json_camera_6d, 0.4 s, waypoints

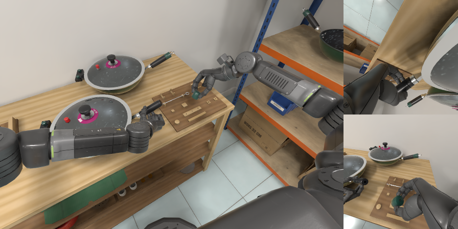R 109 -91 706, -45 76 46, -45 -64 62, 23, tips 15 26 124, 24 65 126, 7 64 125, -10 43 56, -22 42 51. L -97 -11 696, -18 -72 67, -47 -53 -70, 24, tips 15 -27 124, 24 -66 125, 6 -65 125, -10 -43 55, -22 -42 51. Base. Head -22 50. Camera 632, 0 -64 -77
{"right": {"position": [0.109, -0.091, 0.706], "rotation": [-0.773, -0.073, -0.630, -0.447, -0.642, 0.623], "gripper": 0.023, "thumb": [0.015, 0.026, 0.124], "index": [0.024, 0.065, 0.126], "middle": [0.007, 0.064, 0.125], "ring": [-0.010, 0.043, 0.056], "little": [-0.022, 0.042, 0.051]}, "left": {"position": [-0.097, -0.011, 0.696], "rotation": [-0.865, 0.438, 0.245, -0.469, -0.533, -0.704], "gripper": 0.024, "thumb": [0.015, -0.027, 0.124], "index": [0.024, -0.066, 0.125], "middle": [0.006, -0.065, 0.125], "ring": [-0.010, -0.043, 0.055], "little": [-0.022, -0.042, 0.051]}, "base": [0.000, 0.000, 0.000], "head": [-0.385, 0.871]}

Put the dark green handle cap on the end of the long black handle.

{"right": {"position": [0.046, -0.082, 0.676], "rotation": [-0.433, -0.084, -0.898, -0.505, -0.802, 0.318], "gripper": 0.009, "thumb": [0.017, 0.043, 0.119], "index": [0.023, 0.055, 0.123], "middle": [0.006, 0.056, 0.122], "ring": [-0.010, 0.043, 0.056], "little": [-0.021, 0.042, 0.051]}, "left": {"position": [-0.098, -0.011, 0.696], "rotation": [-0.865, 0.439, 0.245, -0.470, -0.533, -0.704], "gripper": 0.009, "thumb": [0.017, -0.041, 0.121], "index": [0.023, -0.060, 0.124], "middle": [0.006, -0.056, 0.122], "ring": [-0.010, -0.043, 0.056], "little": [-0.021, -0.042, 0.051]}, "base": [0.000, 0.000, 0.000], "head": [-0.385, 0.871]}
